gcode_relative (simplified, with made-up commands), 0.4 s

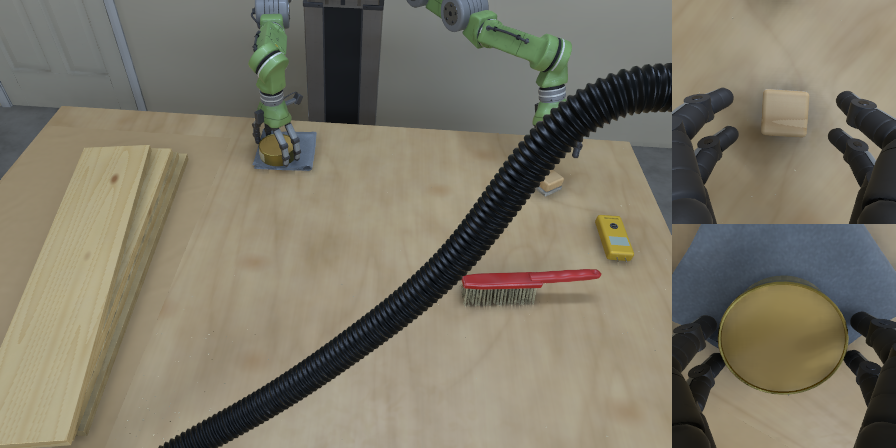R 604 -111 895, 0 0 -100, 68 74 0, 109, tips 18 -63 146, 18 62 146, -18 63 146, -18 -62 146. L 649 600 956, 32 25 -91, 61 -79 0, 84, tips 18 50 147, 18 -49 147, -18 -49 147, -18 49 147. Camera 1725 173 1784, -69 -8 -72, -11 99 0

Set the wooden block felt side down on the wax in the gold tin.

T1 G91 G1 X-3.8 Y-21.3 Z53.3 A0.0 B0.0 C0.0 S109.0
T2 G91 G1 X0.9 Y-0.5 Z-47.9 A-0.2 B0.4 C-1.6 S84.0
